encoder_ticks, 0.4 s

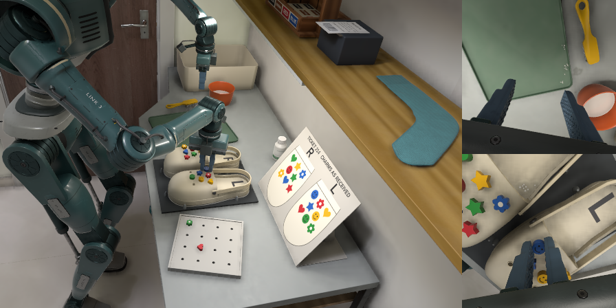R joints 46 17 -72 82 -132 87 -22, 438 -50 92, 0 0 -100, 99 -14 0, 15. L joints 79 69 -105 110 77 -68 44, 388 337 181, 0 1 -100, 0 100 1, 60. Torso joints 456. Base. Camera 453 -982 868, 5 79 -61, 99 2 10
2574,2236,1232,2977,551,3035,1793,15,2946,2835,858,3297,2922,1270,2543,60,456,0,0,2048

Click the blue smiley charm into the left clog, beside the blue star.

2573,2236,1231,2976,549,3033,1793,30,2946,2835,858,3297,2922,1270,2543,60,456,0,0,2048
